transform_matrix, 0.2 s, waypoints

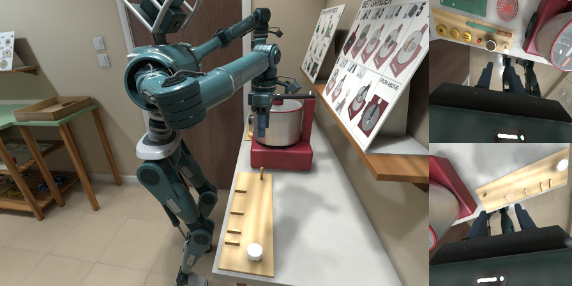R 384 -263 266, 0 1 -100, -28 -96 -1, 59. L 420 246 375, -2 1 -100, -12 -99 0, 32. Base. Camera 306 -905 551, -11 88 -45, 99 8 -7
right matrix: 0.959 -0.284 -0.001 0.384 -0.284 -0.959 0.011 -0.263 -0.004 -0.011 -1.000 0.266; gripper: 0.059
left matrix: 0.993 -0.119 -0.016 0.420 -0.119 -0.993 0.006 0.246 -0.016 -0.004 -1.000 0.375; gripper: 0.032
base: 0.000 0.000 0.000

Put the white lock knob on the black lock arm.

right matrix: 0.951 -0.309 -0.004 0.375 -0.309 -0.951 0.003 -0.318 -0.005 -0.002 -1.000 0.228
left matrix: 0.993 -0.119 -0.016 0.420 -0.119 -0.993 0.007 0.246 -0.016 -0.005 -1.000 0.375
